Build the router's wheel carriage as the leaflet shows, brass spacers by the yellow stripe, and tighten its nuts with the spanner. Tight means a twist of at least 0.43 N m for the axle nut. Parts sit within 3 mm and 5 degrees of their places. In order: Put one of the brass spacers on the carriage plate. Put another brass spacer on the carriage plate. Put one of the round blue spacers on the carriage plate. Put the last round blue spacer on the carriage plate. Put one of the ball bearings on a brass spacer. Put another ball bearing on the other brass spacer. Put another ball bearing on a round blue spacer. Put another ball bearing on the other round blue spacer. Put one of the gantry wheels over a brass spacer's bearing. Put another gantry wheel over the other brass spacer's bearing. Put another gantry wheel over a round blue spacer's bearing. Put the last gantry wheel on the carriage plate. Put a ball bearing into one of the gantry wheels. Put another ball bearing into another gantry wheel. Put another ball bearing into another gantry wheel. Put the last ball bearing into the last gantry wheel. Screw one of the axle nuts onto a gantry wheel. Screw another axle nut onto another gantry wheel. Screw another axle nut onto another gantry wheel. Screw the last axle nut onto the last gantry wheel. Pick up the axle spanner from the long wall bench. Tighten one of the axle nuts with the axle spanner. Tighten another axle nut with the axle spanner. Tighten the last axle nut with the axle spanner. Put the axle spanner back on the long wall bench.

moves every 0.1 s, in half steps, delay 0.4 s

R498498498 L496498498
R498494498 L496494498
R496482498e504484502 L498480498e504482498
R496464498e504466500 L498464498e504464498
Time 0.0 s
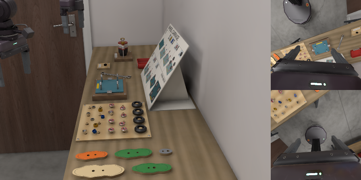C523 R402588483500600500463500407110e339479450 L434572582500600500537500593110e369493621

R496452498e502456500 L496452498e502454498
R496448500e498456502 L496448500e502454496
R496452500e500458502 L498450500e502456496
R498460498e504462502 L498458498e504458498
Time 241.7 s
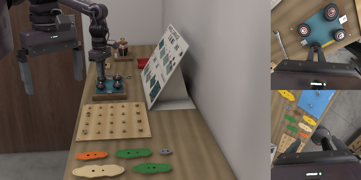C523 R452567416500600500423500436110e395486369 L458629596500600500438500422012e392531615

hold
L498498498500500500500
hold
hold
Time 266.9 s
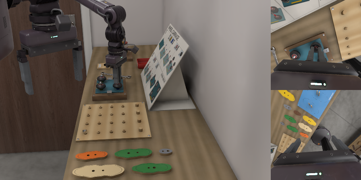C523 R452567416500600500423500436110e395485369 L477629574500600500450500413012e419527606

L498498500500562500500
hold
hold
hold
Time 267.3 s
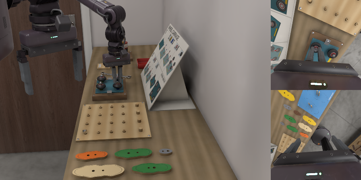C523 R452567416500600500423500436110e395485369 L477629574500600500403500476012e420525606

hold
hold
hold
L496498498
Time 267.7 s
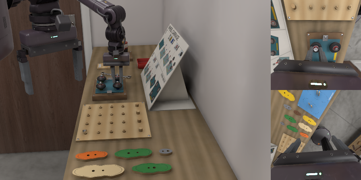C523 R452567416500600500423500436110e395485369 L477629574500600500400500503019e420524606

hold
L498498498
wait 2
L498498500500456500500
Re502498502 L498498500500412500500e504504498
L496500500500396500500
L498498498500394500500
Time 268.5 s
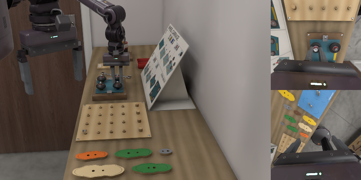C523 R452567416500600500423500436110e395485369 L477629574500600500400500503019e420524606

L498498498500392500500
L498498498502394500500
L498498500502394500500e506504500
L498498500500394500500
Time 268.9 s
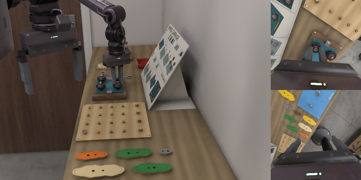C523 R452567416500600500423500436110e395485369 L477629574500600500417500444019e420525606

L498498498500394498500
L496500498500392500500
L498500500500394500500
L498498500500394500500e506504498
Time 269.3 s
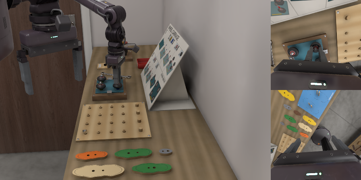C523 R452567416500600500423500436110e395485369 L477629574500600500484500401019e419527606

L498498500500392500500
L498498498500394500500
L498498498500394500500
L498498498500394500500e504504498
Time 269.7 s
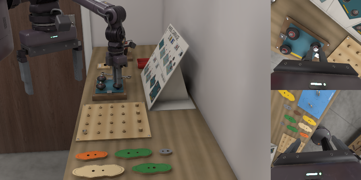C523 R452567416500600500423500436110e395485369 L477629574500600500560500420019e419529607

L498498500500394500500
L498498500500394500500
L498500500500394500500
L498498498500392500500e506500498
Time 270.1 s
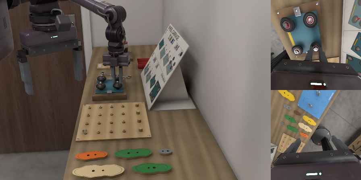C523 R452567416500600500423500436110e395485369 L477629573500600500599500488019e418531607

L498498498500392500500
L498498498500394500500
L496500500500394500500
L498498500500394500500
